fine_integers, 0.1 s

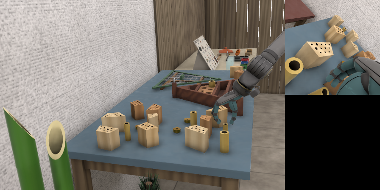R 344 546 83, 0 1 -100, 95 30 0, 29, tips 13 19 104, 20 61 105, 5 60 105. Base. Camera -72 1473 491, 62 -73 -28, -78 -63 -8
34428,54566,8259,-18576,-25282,-52,2913,1267,1858,10430,1998,6056,10538,542,6005,10497,0,0,0

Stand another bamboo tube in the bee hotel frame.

34514,54513,6282,-18616,-25259,-44,2899,1286,1865,10406,1997,6063,10536,545,5998,10501,1,0,0
